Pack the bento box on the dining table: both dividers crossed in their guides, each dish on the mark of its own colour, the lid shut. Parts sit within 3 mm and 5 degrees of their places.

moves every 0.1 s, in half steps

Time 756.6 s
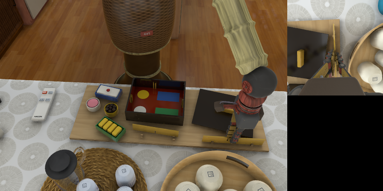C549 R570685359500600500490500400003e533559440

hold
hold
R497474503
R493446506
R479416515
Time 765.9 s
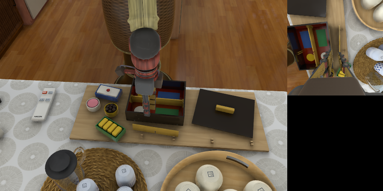C549 R497666377500600501479501402020e493521449

R491542473
R497532492
R498520499
R499508502
hold
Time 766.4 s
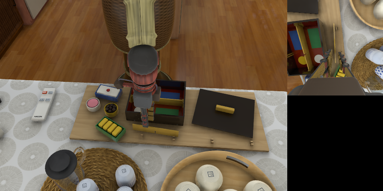C549 R495674373500600501479501402020e493528445

hold
hold
hold
R500518504500502500500
R500540504
R500552504
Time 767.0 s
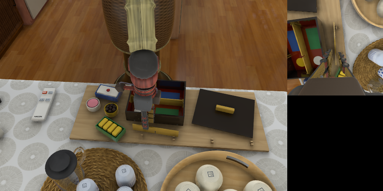C549 R495680373500600501478501402020e493531444

R500542500497500501480
R499526502
R498514506
R499502502
R499500502
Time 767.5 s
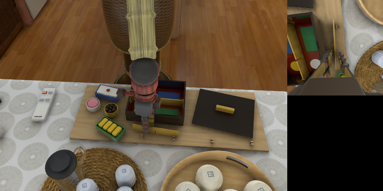C549 R495685373499600500478500402017e493536442

hold
hold
hold
hold
hold
